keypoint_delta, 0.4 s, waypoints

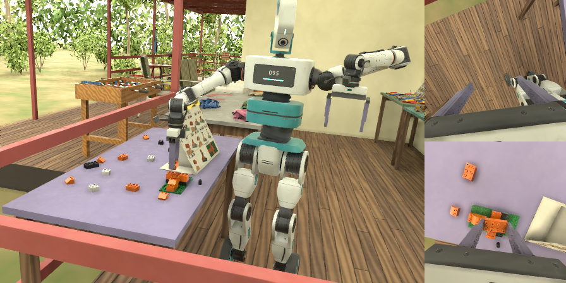R -133 521 1500, -1 100 0, 12 0 99, 62. L 561 292 1447, 0 100 0, -91 0 41, 128. Base. Camera 618, 2 26 96, 100 -7 0

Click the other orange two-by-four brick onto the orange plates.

R517517495495499510508500488 L500500500 B500500500
